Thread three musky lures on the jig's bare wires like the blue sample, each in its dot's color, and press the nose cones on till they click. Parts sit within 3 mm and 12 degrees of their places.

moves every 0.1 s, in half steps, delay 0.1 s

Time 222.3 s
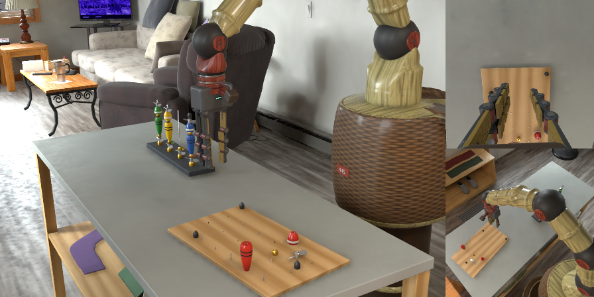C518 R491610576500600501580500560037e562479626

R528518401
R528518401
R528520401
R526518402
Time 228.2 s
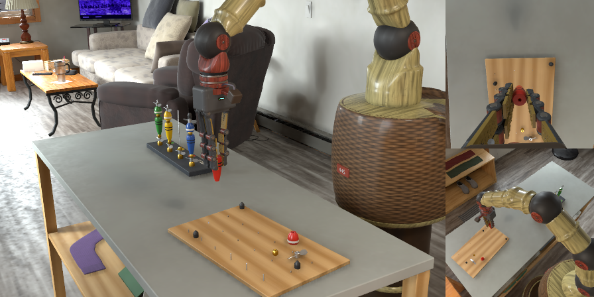C518 R491608574500600499580500560022e563480623

R474472603
R472472605
R472472605
R474472603
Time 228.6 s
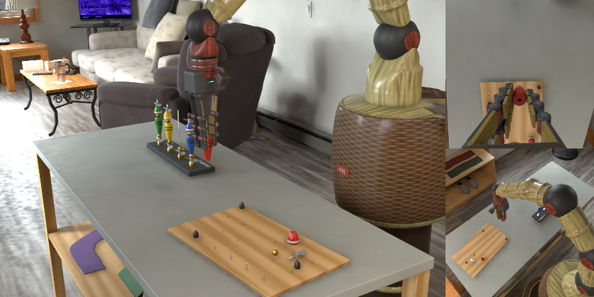C518 R485602596500600500580500560022e563474635

R475474605
R474474603
R474474603
R472476605
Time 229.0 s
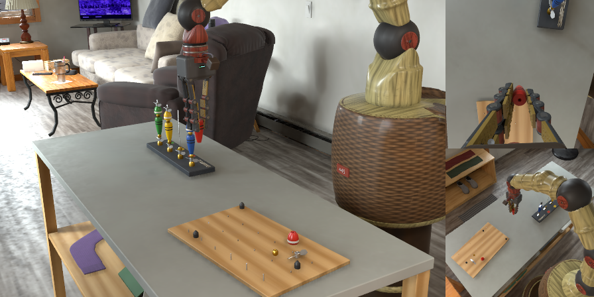C518 R480597618500600500580500560022e563471646

R474476606
R475476605
R474476603
R474478603
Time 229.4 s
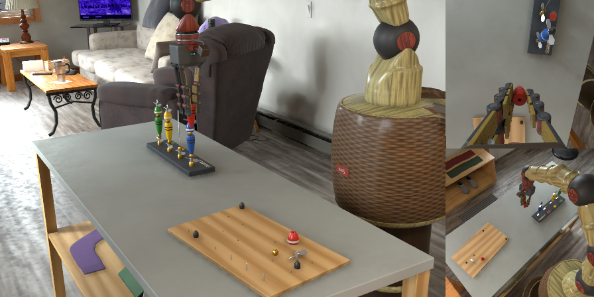C518 R474593641500600500580500560022e562469656

R474480603
R474482603
R475482602
R475484602
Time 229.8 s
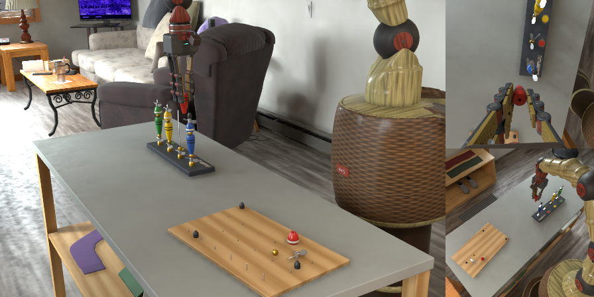C518 R467589664500600500580500560022e560469665

R477490601
R478494593
R482500578
R486506559
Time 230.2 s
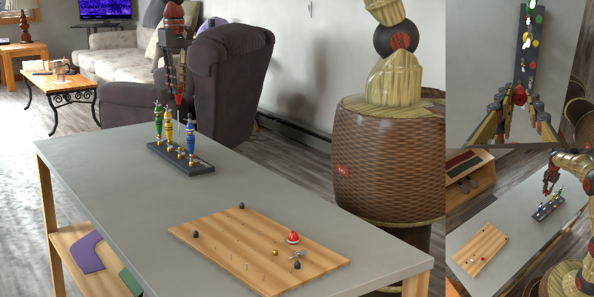C518 R462588685500600500580500560022e556472674

R493514538
R499512518
R503508506
R503500500
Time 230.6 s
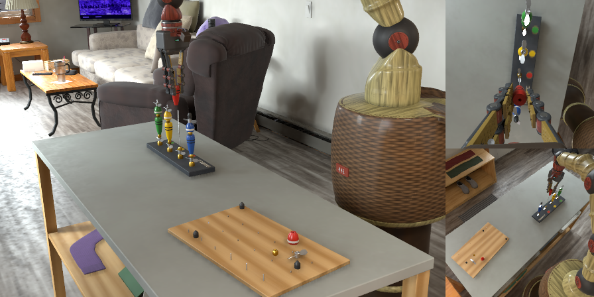C518 R460591692500600500580500560022e553475678

hold
hold
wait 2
R504496496
R506496494
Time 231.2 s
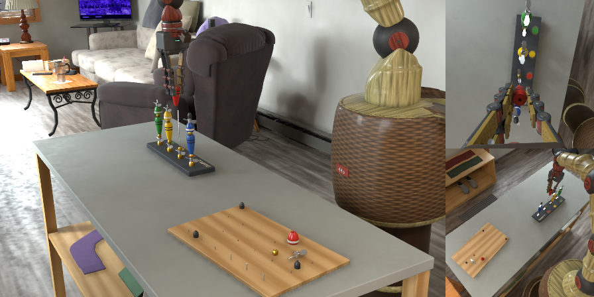C518 R460591692500600500580500560022e553475678

hold
hold
hold
R504498499
R504502496
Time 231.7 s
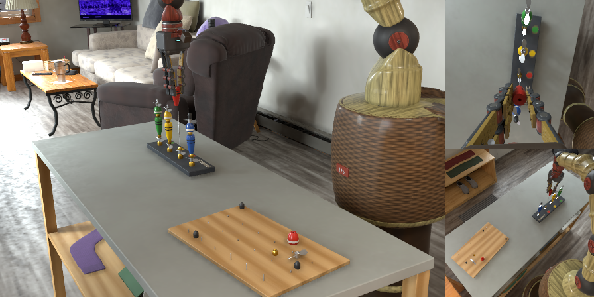C518 R460591692500600500580500560022e553475678

R507504493
R507506493
R506506494499500501500
R504506496
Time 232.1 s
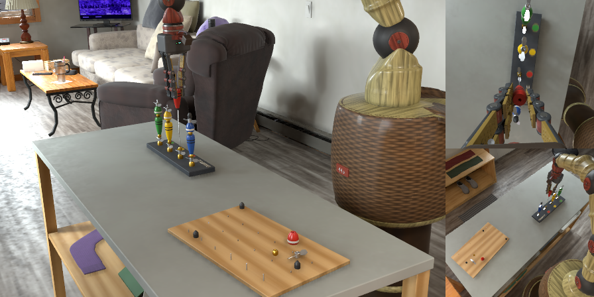C518 R461593691500600500580500560022e553475678

R504506499
R503508500
R503508500
R503504497
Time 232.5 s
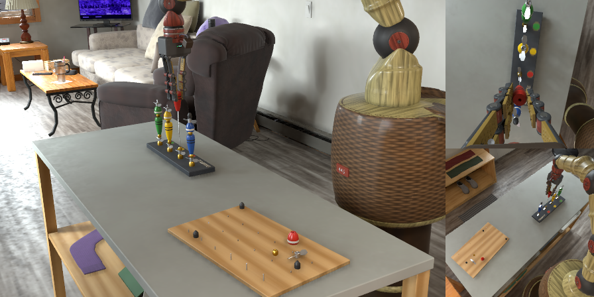C518 R461595691500600500580500560022e553475678

hold
hold
hold
hold
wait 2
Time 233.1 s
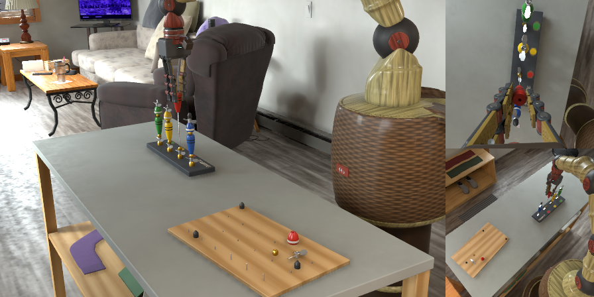C518 R461596691500600500580500560022e552476678

R503514497
R503536497
R501554499
R501560499
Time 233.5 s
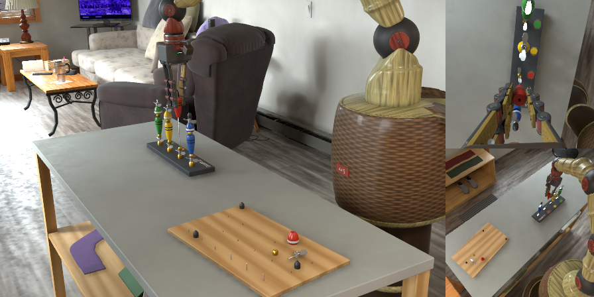C518 R461602690500600500580500560022e551478678

R503566500
R504564499
R504560499
R504552499
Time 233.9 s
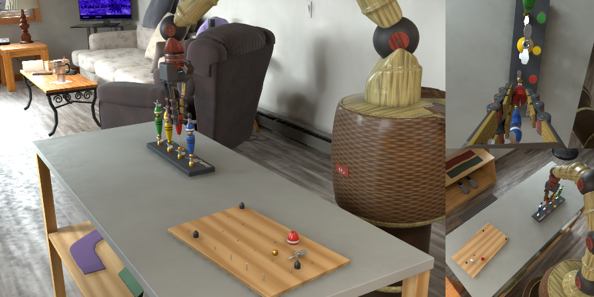C518 R461616690500600500580500560022e545484679

R504538499
R504526499500500500512
hold
R504502499
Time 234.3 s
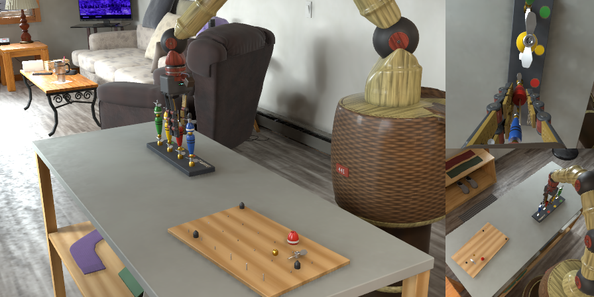C518 R461625690500600500580500560022e542489679

hold
hold
hold
hold
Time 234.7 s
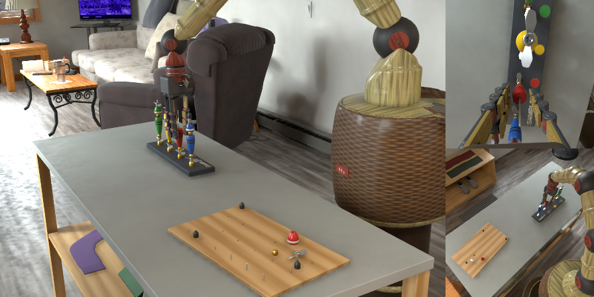C518 R461625690500600500580500560034e542489679

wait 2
R501474499
R501448499
R501420499
R504408499500500500490
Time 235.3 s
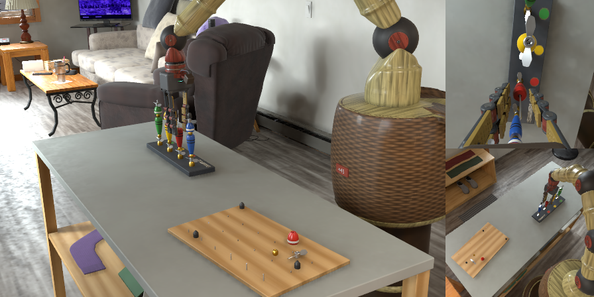C518 R461620690500600500580500560034e544487679

R503406497500502500500
R506418489500504500500
R514438463500506500500
R525458435501508499500
